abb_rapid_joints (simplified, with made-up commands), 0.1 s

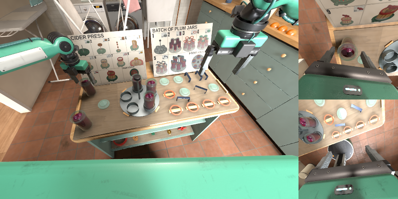R joints 124 58 -97 123 -63 98 -114, 434 -251 296, 0 0 -100, 0 -100 0, 110. L joints 98 58 -99 101 93 -86 38, 585 345 113, 0 0 -100, -9 -100 0, 85. Torso joints 559. Camera 129 -1 541, 60 -1 -80, -2 -100 0
T_ROB_R: MoveAbsJ [123.7,57.5,-97.4,122.7,-63.4,98.0,-114.1], v10, fine, tool0;
T_ROB_R: g_MoveTo 110.0;
T_ROB_L: MoveAbsJ [97.6,58.3,-99.3,101.2,93.3,-86.4,37.5], v10, fine, tool0;
T_ROB_L: g_MoveTo 85.2;
Set_torso [558.8];

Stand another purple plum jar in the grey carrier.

T_ROB_L: MoveAbsJ [97.5,58.3,-99.3,101.1,93.3,-86.4,37.4], v10, fine, tool0;
T_ROB_L: g_MoveTo 45.2;
